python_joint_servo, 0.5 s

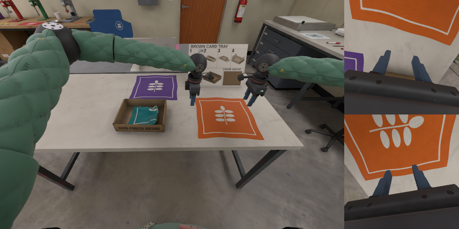R joints 103 66 -111 110 -89 79 -46, 714 -424 116, 0 1 -100, 100 -2 0, 48. L joints 99 16 -105 99 -84 76 -11, 723 -117 116, 0 0 -100, -100 3 0, 50. Torso joints 649. Base. Head 0 45. Camera 145 -8 590, 70 0 -71, 0 -100 -1
right.servo_j([1.799, 1.159, -1.938, 1.921, -1.549, 1.381, -0.803])
right.gripper.move(0.048)
left.servo_j([1.723, 0.287, -1.840, 1.724, -1.471, 1.324, -0.189])
left.gripper.move(0.050)
torso.move(0.649)
base.move(0.000, 0.000, 0.000)
head.move(-0.001, 0.784)

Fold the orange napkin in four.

right.servo_j([1.799, 1.158, -1.938, 1.922, -1.549, 1.382, -0.801])
left.servo_j([1.723, 0.288, -1.840, 1.725, -1.471, 1.323, -0.189])
base.move(0.000, -0.049, 0.000)
head.move(-0.002, 0.782)
